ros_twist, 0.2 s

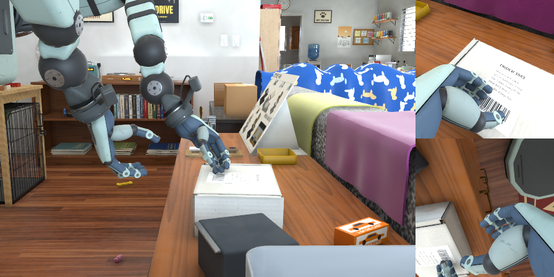R 425 -105 854, 82 46 -34, -40 3 -92, 50, tips 13 8 104, 17 71 105, 3 71 105, -11 71 103. L 553 13 808, 34 -62 -71, -59 -73 35, 30, tips 13 -18 104, 18 -60 105, 4 -61 105, -10 -58 101. Base. Camera 521 -810 1018, 1 98 -19, 100 -1 0

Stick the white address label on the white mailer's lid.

right_twist: {linear: {x: 0.002, y: 0.000, z: -0.001}, angular: {x: 0.00, y: 0.00, z: 0.00}}
right_gripper: {position: 0.050}
right_thumb: {thumb_x: 0.000, thumb_y: 0.000, thumb_z: 0.000}
right_index: {index_x: 0.000, index_y: 0.000, index_z: 0.000}
right_middle: {middle_x: 0.000, middle_y: 0.000, middle_z: 0.000}
right_ring: {ring_x: 0.000, ring_y: 0.000, ring_z: 0.000}
left_twist: {linear: {x: 0.000, y: 0.000, z: 0.000}, angular: {x: 0.00, y: 0.00, z: 0.00}}
left_gripper: {position: 0.029}
left_thumb: {thumb_x: 0.000, thumb_y: 0.000, thumb_z: 0.000}
left_index: {index_x: 0.000, index_y: 0.000, index_z: 0.000}
left_middle: {middle_x: 0.000, middle_y: 0.000, middle_z: 0.000}
left_ring: {ring_x: -0.003, ring_y: -0.010, ring_z: 0.003}
cmd_vel: {linear: {x: 0.000, y: 0.000}, angular: {z: 0.00}}
